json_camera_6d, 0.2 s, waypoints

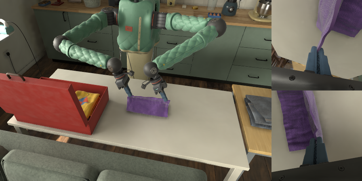R -37 24 1248, 42 83 38, -20 49 -85, 3. L 179 51 1215, 44 82 37, 21 -49 84, 3. Base. Camera 1739, 1 -77 -64
{"right": {"position": [-0.037, 0.024, 1.248], "rotation": [0.887, -0.278, -0.368, -0.200, 0.488, -0.850], "gripper": 0.003}, "left": {"position": [0.179, 0.051, 1.215], "rotation": [-0.872, 0.299, 0.388, 0.207, -0.493, 0.845], "gripper": 0.003}, "base": [0.000, 0.000, 0.000]}

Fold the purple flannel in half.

{"right": {"position": [-0.033, 0.018, 1.265], "rotation": [0.898, -0.291, -0.330, -0.195, 0.410, -0.891], "gripper": 0.000}, "left": {"position": [0.183, 0.046, 1.233], "rotation": [-0.883, 0.314, 0.348, 0.202, -0.416, 0.887], "gripper": 0.000}, "base": [0.000, 0.000, 0.000]}
